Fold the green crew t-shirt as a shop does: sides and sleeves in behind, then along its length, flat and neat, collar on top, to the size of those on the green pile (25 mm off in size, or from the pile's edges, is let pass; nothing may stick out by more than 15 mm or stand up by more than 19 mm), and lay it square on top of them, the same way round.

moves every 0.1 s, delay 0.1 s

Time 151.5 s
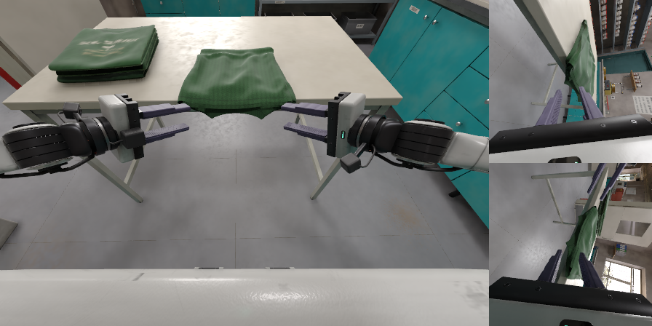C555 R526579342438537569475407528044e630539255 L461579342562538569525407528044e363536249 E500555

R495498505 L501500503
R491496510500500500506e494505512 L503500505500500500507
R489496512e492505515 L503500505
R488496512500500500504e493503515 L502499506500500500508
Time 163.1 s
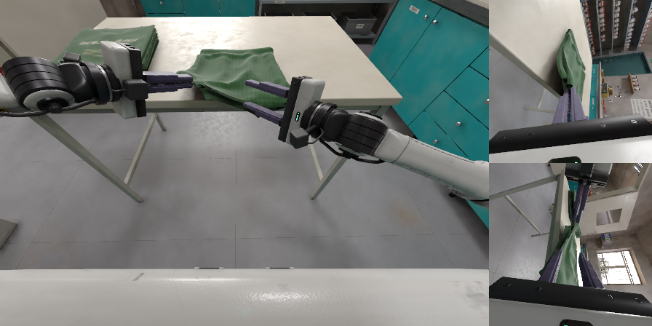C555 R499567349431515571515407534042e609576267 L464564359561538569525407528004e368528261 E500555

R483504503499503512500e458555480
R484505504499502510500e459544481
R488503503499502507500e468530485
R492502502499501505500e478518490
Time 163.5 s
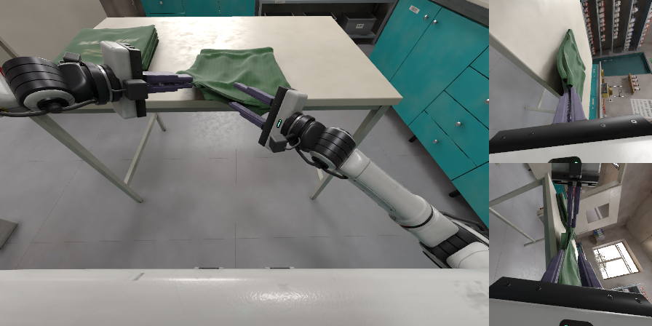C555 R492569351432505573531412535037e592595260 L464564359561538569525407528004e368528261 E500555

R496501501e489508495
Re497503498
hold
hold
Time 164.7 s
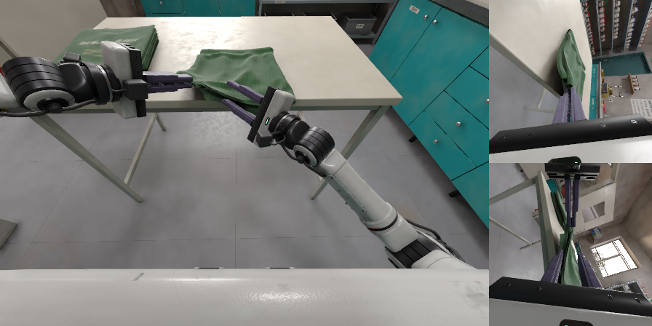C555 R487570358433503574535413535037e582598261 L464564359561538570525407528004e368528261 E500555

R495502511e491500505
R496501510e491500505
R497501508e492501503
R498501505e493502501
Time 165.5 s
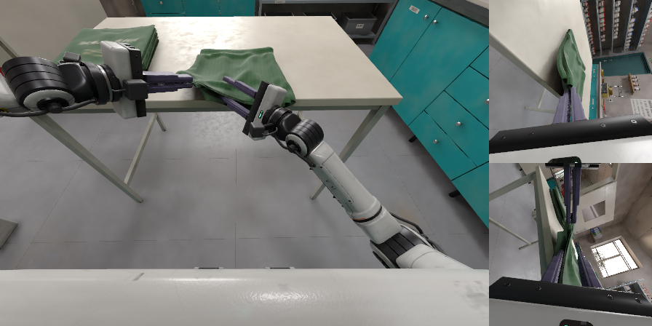C555 R485571363433503574535413535037e578599263 L464564359561538569525407528004e368528261 E500555

hold
R499500500500500500495
R499500501500500500486e496502499
R499500502e496502499
R500500502500500500477e498500500
R500499502500500500500
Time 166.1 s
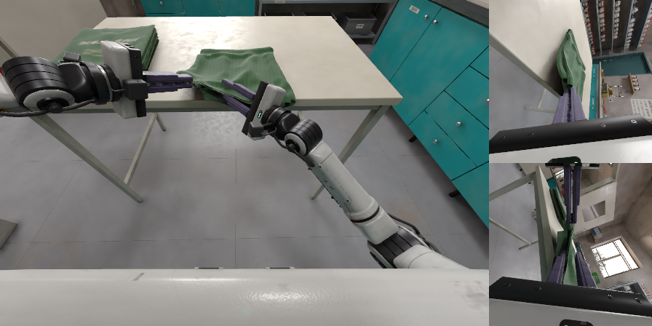C555 R485571364433503574535413535014e576599263 L464564359561538569525407528004e368528261 E500555

R499500502500500500494
R499500502
R499500502500500500495
hold
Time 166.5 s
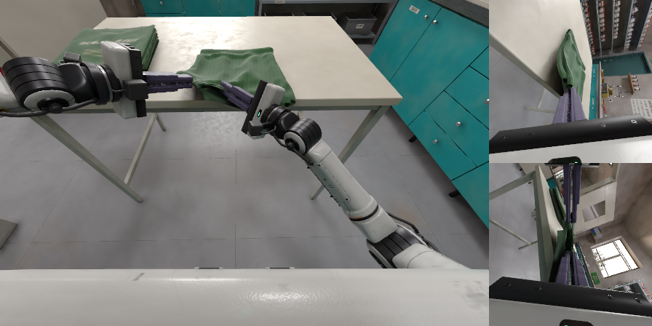C555 R484571365433503574535413535003e576599264 L464564359561538569525407528004e368528261 E500555

R500500501
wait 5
L499500500500500500510
R500499500500500499500 L499500500500500500513
R499498500500499498500 L500500500
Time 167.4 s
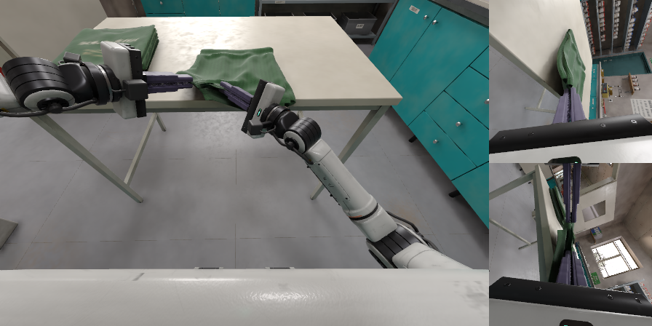C555 R484571365433503574535413535003e576599264 L464564359561538569525407528007e368528261 E500555

R499497500500499498500 L500501500500500500507
R500496501500500498500
R499495500500500497500 L500501500500500500506
R499494500500499496500
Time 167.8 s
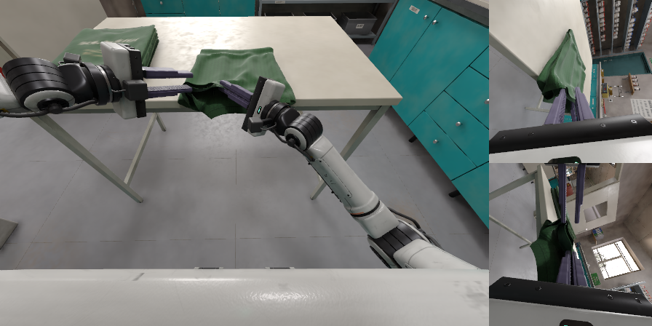C555 R484570365433505574532412535003e577598266 L464564359561538569525407528024e368528261 E500555

R499493501500499496500
R499493501500499497500 L500501498
R499493500500499496500 L499502497500500500504
R500493500500499495500 L498501497
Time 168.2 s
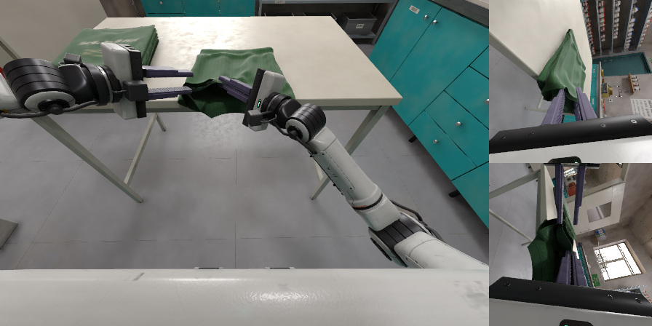C555 R484566366432509573526410535003e578594270 L464564359561538569525407528034e368529261 E500555

R500492501500498495500 L499501496
R499492501500498495500 L499501496
R500491502500499494500 L499501496500500500504
R500490502500499494500 L499502496
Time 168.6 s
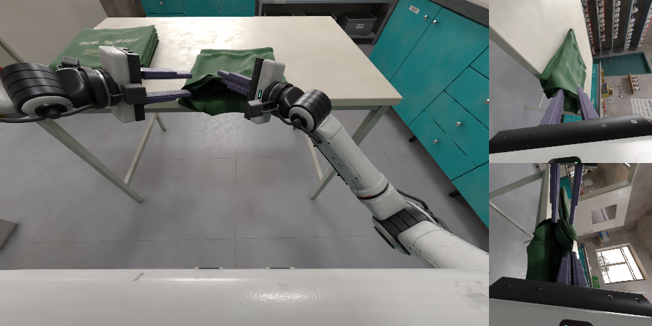C555 R483563366431514571518408536003e579590275 L463565357561538570525407528038e367529259 E500555

R499490501500499494500 L499502497
R499490501500498495500 L499501497
R499490501500498495500 L499501496500500500504
R500491501500499495500 L499501496
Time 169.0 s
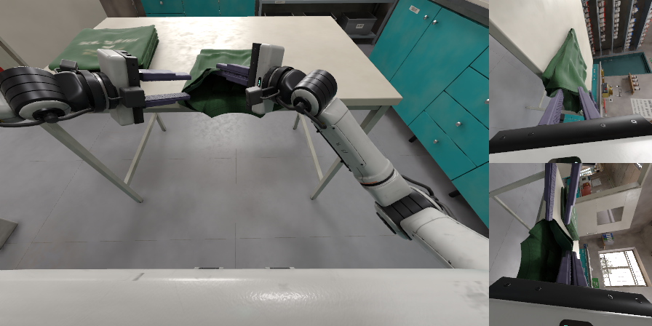C555 R483558367431520570510407536003e580584281 L463565356561537570525407528042e367530258 E500555

R500492501501499496500 L499501497
R500494501 L499502497
R500497501500500499500 L498502497
R500498500 L499501498
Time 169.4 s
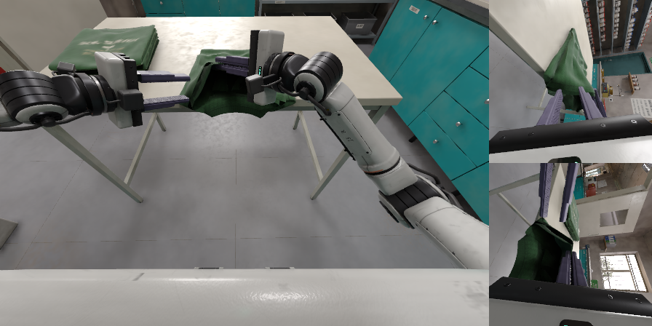C555 R483555367432523569505407536003e580581283 L462566354561538570525407528042e366530257 E500555

L500500499500500500503
hold
hold
hold
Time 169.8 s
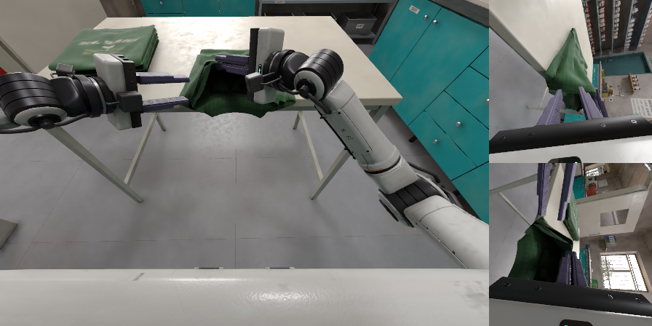C555 R483555367432523570505407536003e580581283 L462566354561538570525407528045e366530256 E500555

hold
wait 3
R499498501
R499495501
R499491501
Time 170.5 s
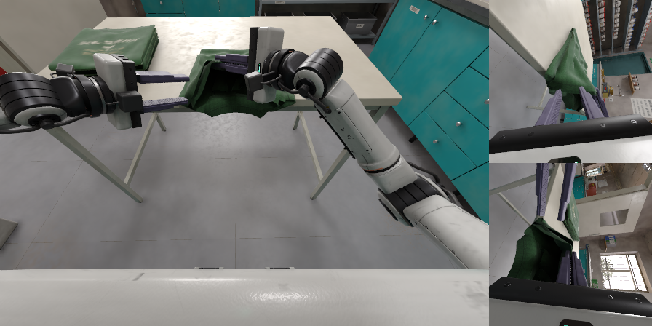C555 R483554367432523570505407536003e580581283 L462566354561538570525407528045e366530256 E500555

R499488501501499500500
R498486502
R498484502501499501500
R498483502501499501500
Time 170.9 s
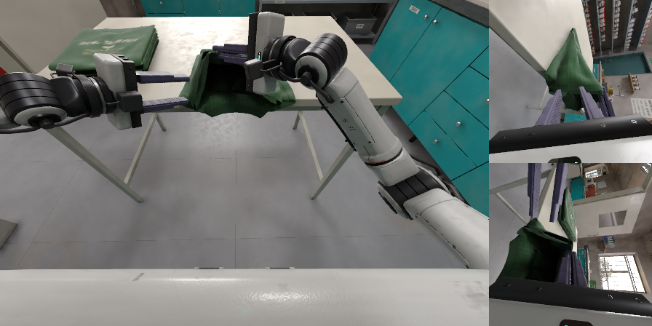C555 R482548368431522569505406535003e579577286 L462566354561537570525407528045e366530256 E500555

R498482503502500501500
R498482502
R498482502502499500500
R497482502
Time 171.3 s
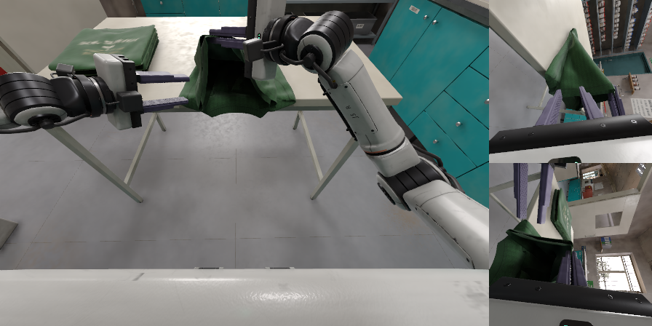C555 R481540369430520569506406532003e577573289 L462566354561537570525407528045e366530256 E500555

R497482502501499501500
R498483502501499501500
R498482502502499501500
R498482502
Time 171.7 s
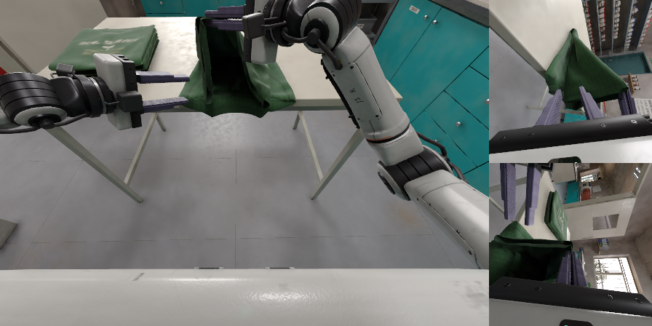C555 R480532370429517568506405531003e576569292 L462566354561538570525407528045e366530256 E500555

R498483502501500501500
R498485502
R498487501502499500500
R499491501
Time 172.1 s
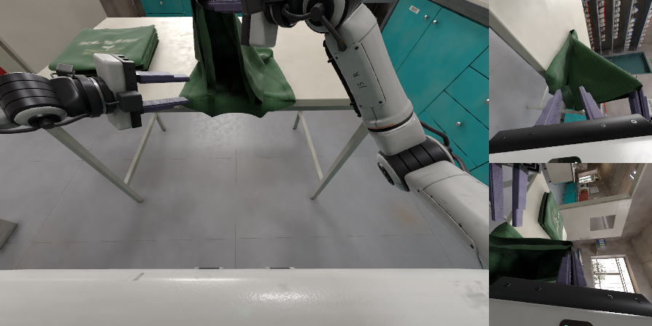C555 R479525371428516568507405529003e575565295 L462566354561538570525407528045e366530256 E500555

R500494501
hold
hold
hold
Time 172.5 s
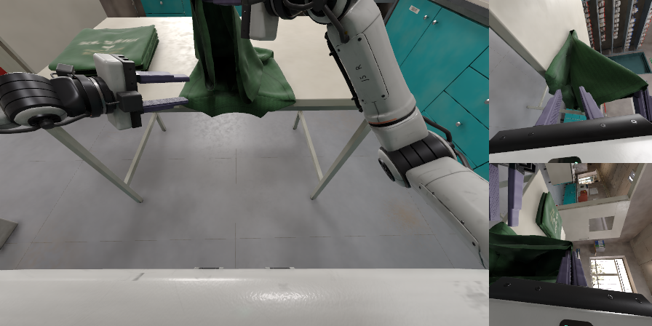C555 R479524371428515568507404529003e574564295 L462566354561538570525407528045e366530256 E500555

hold
hold
hold
hold
hold
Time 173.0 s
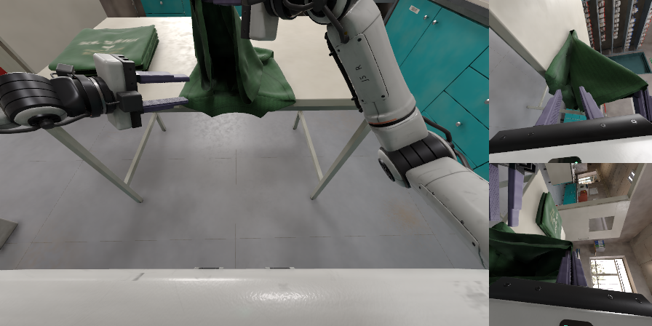C555 R479524371428515568507404529003e574564295 L462566354561538570525407528045e366530256 E500555

hold
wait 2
L500499497499499498500
L500498495497497496504
L500496492495495493500
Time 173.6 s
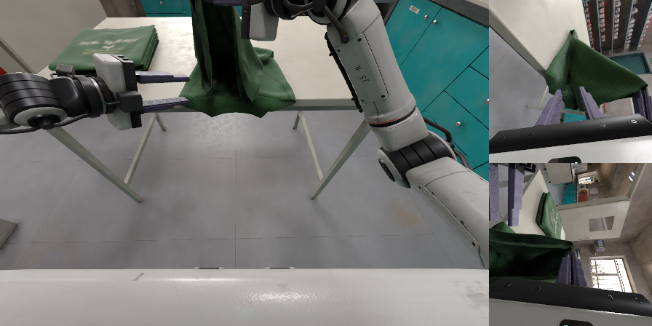C555 R479524371428515568507404529003e574564295 L462566353561537570522407530045e365531255 E500555

L500495489494493491507
L500495487493492490500
L501495487493492489503
L501495489492492488500
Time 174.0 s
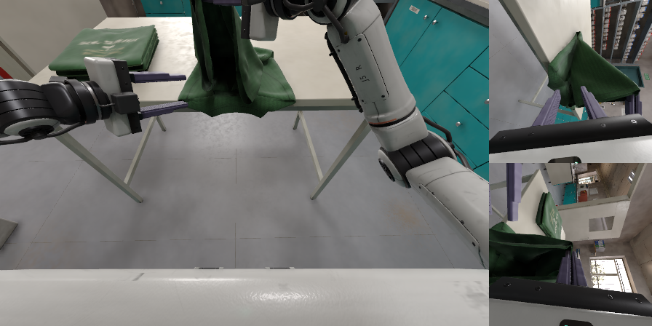C555 R479524371428515568507404529003e574564295 L462564349559536572508408539052e364533252 E500555

L502495490492491489503
L502496490492491489500
L502496492492492489503
L502496494492492489500
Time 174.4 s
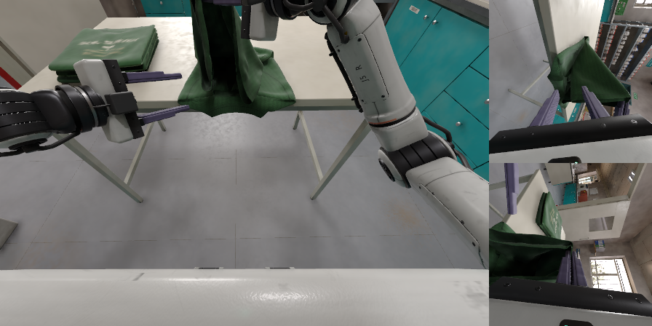C555 R479524371428515568507404529003e574564295 L463562343554536576484416551061e364535250 E500555

L503496496493491489500
L504496497493491489500
L504497499492492489503
L505497500492492489500
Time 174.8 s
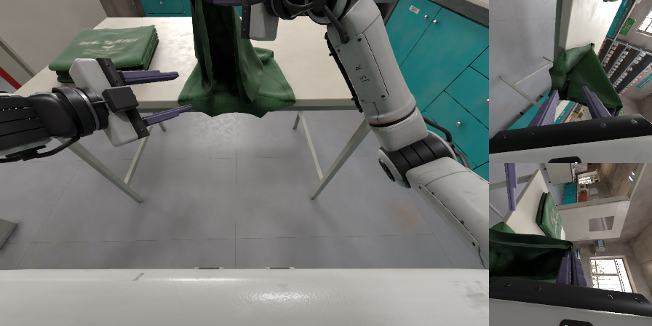C555 R479524371428515568507404529003e574564295 L464560342551536579466425556061e364536252 E500555

L505497501492491489500e504497513
L507497500493491489500
R500499500 L508497500493491489503
L509498500492492488500
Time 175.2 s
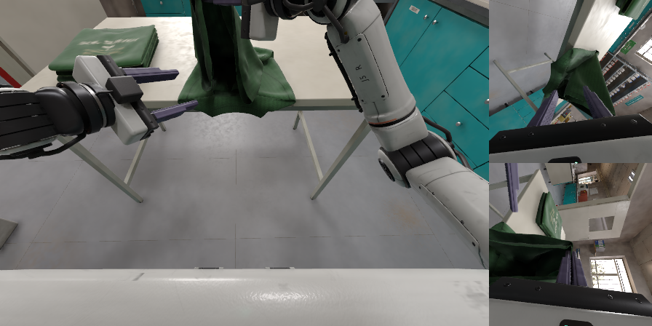C555 R479524371428515568507404529003e574564295 L467558342546537581444442559067e367535259 E500555

L510497501492492489500
L511497501492491489500
L511497501493491489503
L511498501493492490500
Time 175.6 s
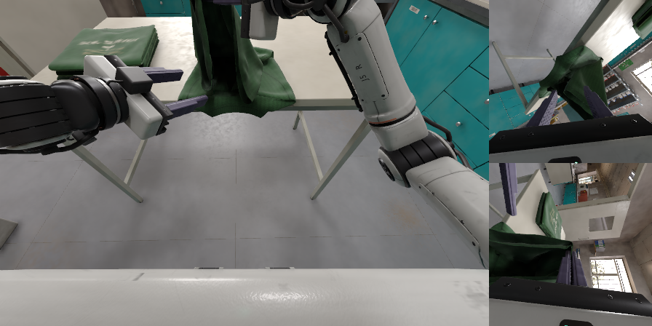C555 R479524371428515568507404529003e574564295 L471557342542540582427460556070e372536268 E500555

L511499502493493491500
L509499501495495492500
L506500501497496495500
L504501503
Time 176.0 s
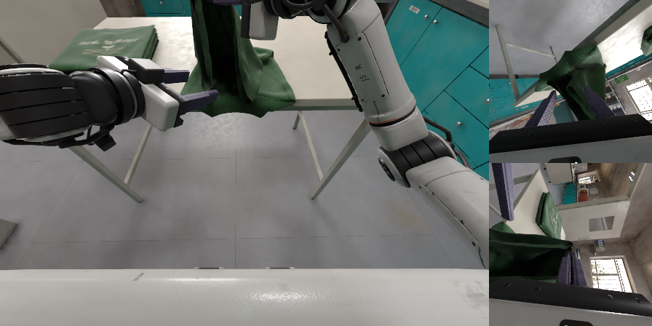C555 R479524371428515568507404529003e574564295 L475557342539542582418476552070e376537274 E500555

L503502505
L504504507500500500500
L506505509
L506505510
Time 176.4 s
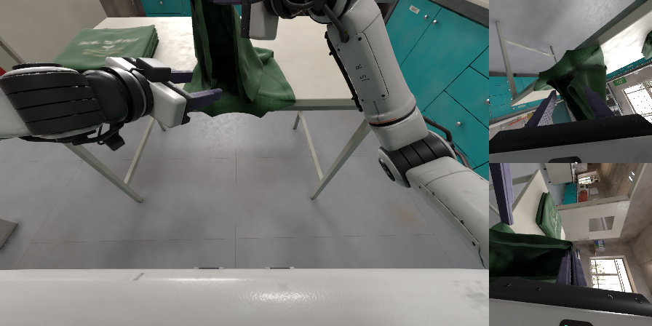C555 R479524371428515568507404529003e574564295 L477558345538542582417477551070e379538277 E500555

L506505510
L505505510e505500506
L505505509
L504503508
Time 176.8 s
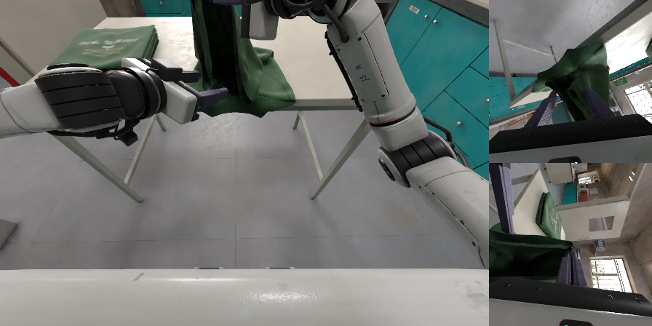C555 R479524371428515568507404529003e574564295 L480560350538542582417476551070e381539280 E500555

L503503505
L502502502
hold
hold
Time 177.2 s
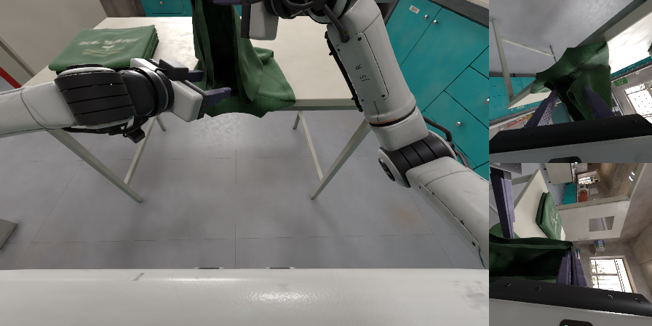C555 R479524371428515568507404529003e574564295 L481561352538542582417476551070e382540281 E500555

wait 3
L499500501500500500492
L499500501500500500474
L499500502
L498500502500500500467
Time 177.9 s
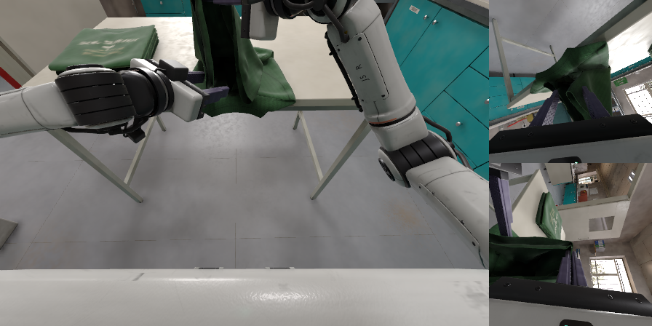C555 R479524371428515568507404529003e574564295 L481561352538542582417476551048e382540281 E500555

L498501502
L498501502500500500490
L498500502500500500490
L498500502500500500492
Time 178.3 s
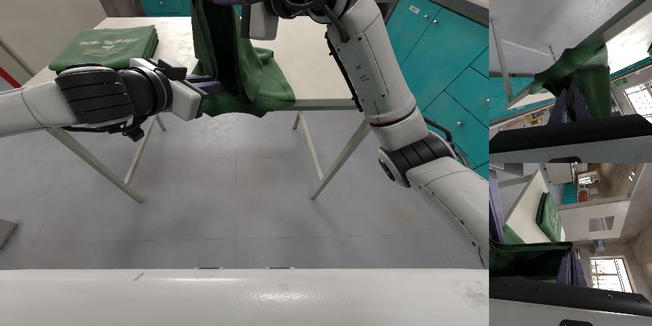C555 R479524371428515568507404529003e574564295 L480562353538542582417476551016e382540280 E500555

L498500501500500500492
L499501501500500500492
hold
L500500500500500500494
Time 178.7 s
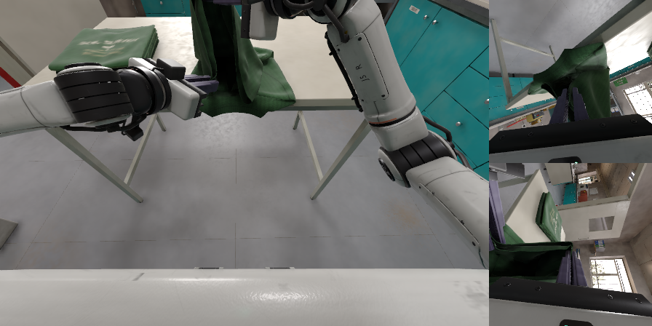C555 R479524371428515568507404529003e574564295 L479562353538542582417476551006e381540280 E500555

hold
hold
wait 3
R501500500 L498499501500501501500
R502500501 L495498501501501502500
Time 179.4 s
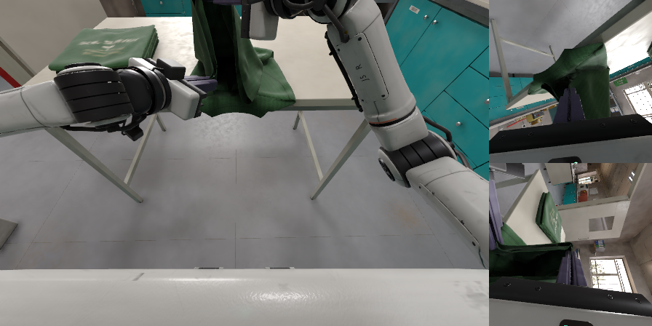C555 R479524371428515568507404529003e574564295 L479562354538543582418476551003e381540279 E500555

R504501501501501501500 L492497502502502503500
R506502502 L491496503503503505500
R507502502502501500500 L488494504504504507500
R508502503502501500500 L485493505505505509500
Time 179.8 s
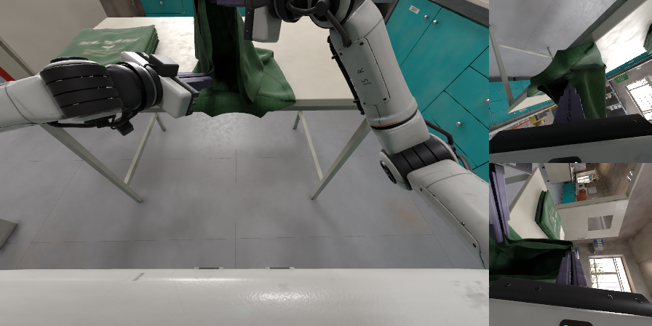C555 R482524372429514569508404527003e576565294 L475560355539542582422467553003e377538276 E500555

R508502503502502501500 L483491506506506510500
R509503503503502501500 L483490506506506510500
R508504503503502500500 L483489507506506510500
R507503503502502500500 L483490508506506510500
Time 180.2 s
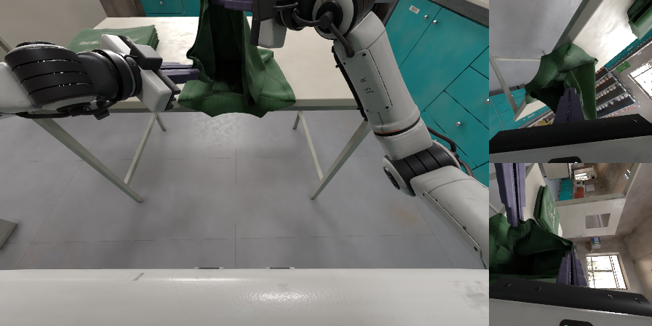C555 R485526373431510572510403523003e578568292 L467555358540540582433451556003e373535269 E500555

R505503502502502501500 L484489508506506511500e492489487
R504504502502502501500e499509495 L485488508506506511500
R503505502503502501500 L486487508506506510500
R501505502 L486488508505506510500
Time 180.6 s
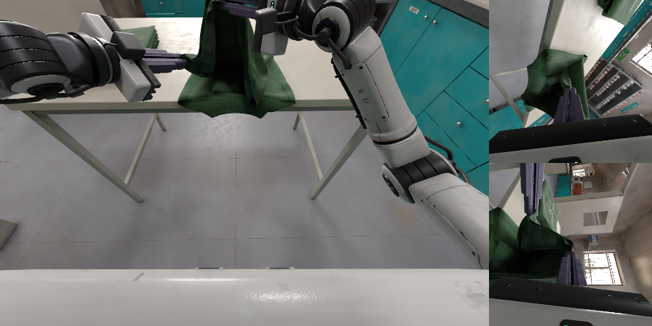C555 R487528374433507574512403520003e578572290 L460550361542539582448436556003e370531265 E500555

R500504501503501501500 L487486509506506511500
R500506501503502500500 L487486509506506511500
R500506502502502500500 L487486510506506510500
R500505502502502501500 L488484510506506510500
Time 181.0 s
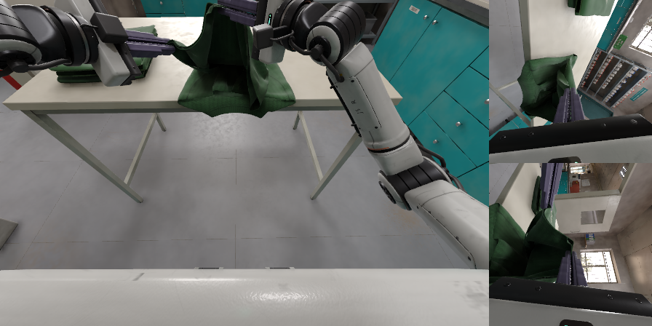C555 R488530375435504576512402516003e578575288 L455544366543538582465424554003e369528262 E500555

R500507501502502501500 L489483511506506511500
R500507501503502501500 L489483511506506511500
R500507501 L491484510506506510500
R500506501502501501500 L492485510505506509500
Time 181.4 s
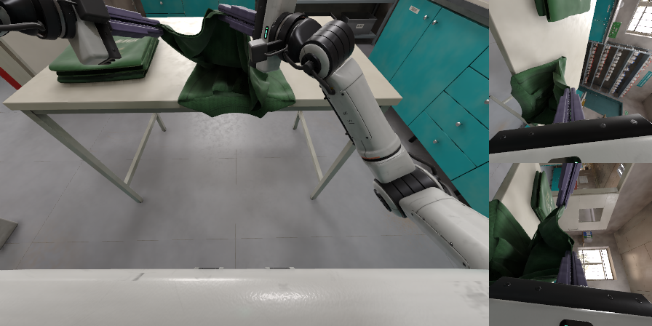C555 R487533375437501577514402513003e577578287 L450538370545538581480416550003e369526262 E500555

R500505500502501501500 L493487509504505508500
R500504500502501500500 L495489507504503506500e502494502
R500503500501501500500 L496492505503502504500e501494500
L497495503502501503500
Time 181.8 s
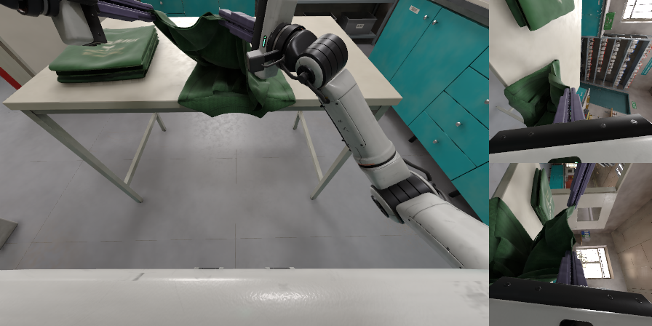C555 R487535375438499578515402510003e576581284 L448532374546537581494411545003e370523263 E500555

R500501500 L499498502
L500499500
hold
hold
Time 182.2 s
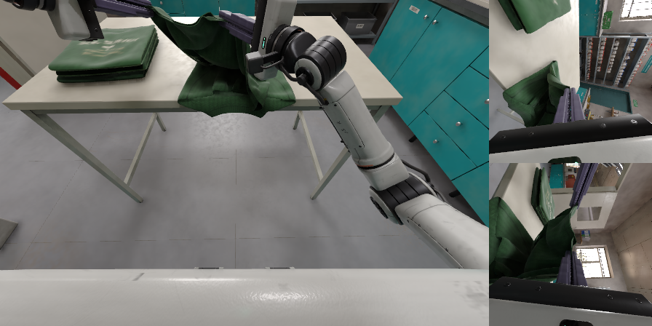C555 R487535375438499578515402510003e576581284 L447531374546537581495411544003e370522263 E500555

L500500500500501500500
hold
hold
hold
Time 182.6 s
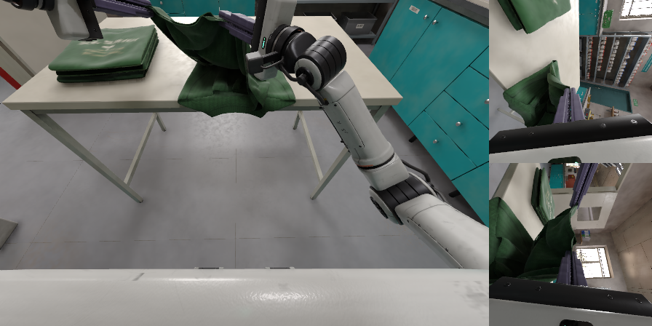C555 R487535375438499578515402510003e576581284 L447531374546537580495411544003e370523263 E500555

hold
R501500501502501500500 L500500499
R502501501505502500500 L500501498500501501500
R503501502507504501500 L500501497501502501500
R504501502509505502500e483521485 L500501496501503501500
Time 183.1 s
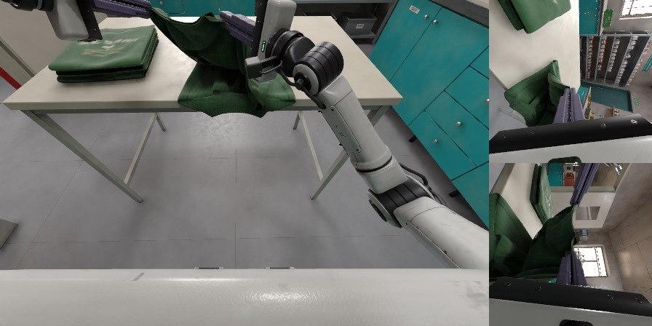C555 R488535376440495580515401505003e575582283 L447532374547538580496410544003e370523263 E500555

R505501502511505501500e466531476 L500502495501503502500
R506502502511505501500e458532472 L501502494501503502500
R507503503510506502500e463524473 L501502494501504502500
R507503503510506502500e472517477 L500502495501504501500
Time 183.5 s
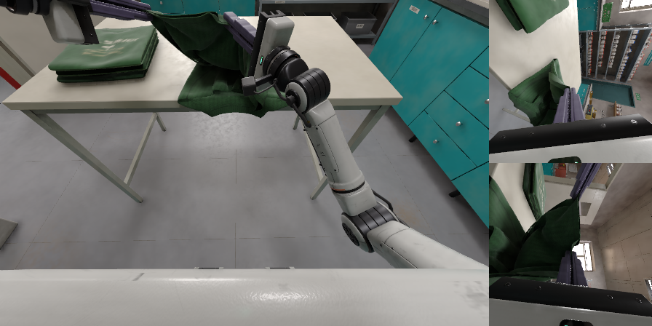C555 R490536377446481582517402489003e563594275 L448532371550537578501410543003e369523261 E500555

R506503502510506501500e480512482 L500502495501503501500
R505503501510506501500e487509486 L500502495501503502500
R504502501508504501500e492506490 L500501495501504502500
R503501501505502501512e495503494 L500502496501504502500
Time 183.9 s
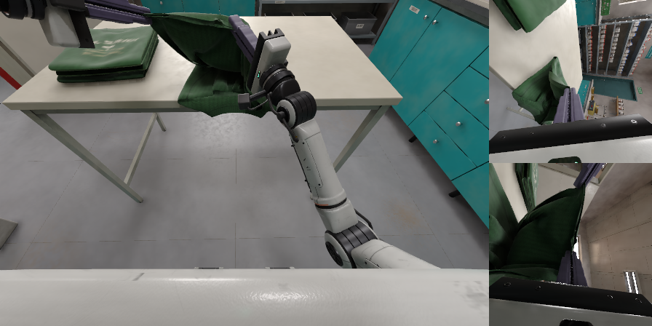C555 R493537378453467582517405472003e553600266 L447533369553537576506409541003e368525259 E500555

R505501501502502500500 L499502496
R508502501501502500500 L499501496
R512502501e502503496 L499501496
R517504503501502500500e502503495 L499501496
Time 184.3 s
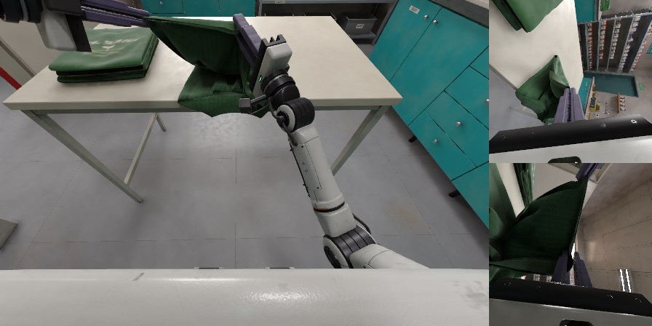C555 R497538378455465583516406469015e553601264 L447534367554537575508409540003e367525257 E500555

R518504503501503500500e503503495 L498501496
R519504503500503501500e504503495 L498501497
R519504502500503501500e504503494 L498501497
R520504502501503500500e503503494 L497501496
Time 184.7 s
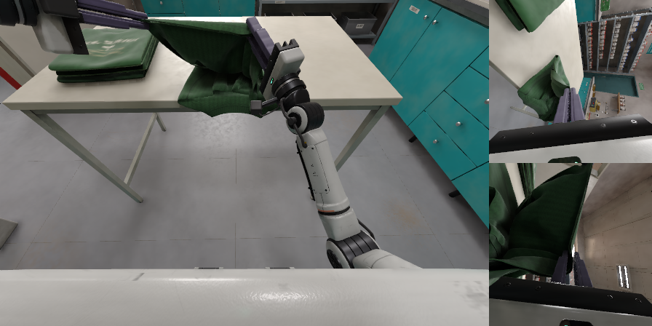C555 R505540379459464584516407468015e555602262 L446534365554538575508409540003e366526256 E500555

R519504503501503500500e503503495 L497501496
R519505503e504503496 L498501497
R519505503501503500500 L497500497
R519504503501503501500 L497500497
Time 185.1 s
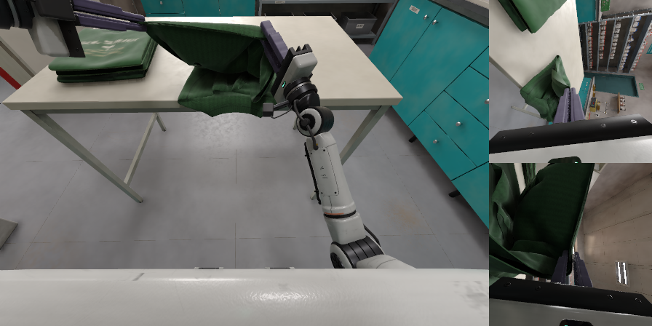C555 R513542380462464585515407467015e556603260 L445535364554538575508409540003e366526254 E500555

R518504502500503501500 L497500498
R518504502500503500500 L497500498
R514503502501502500500 L497500498
R509503502
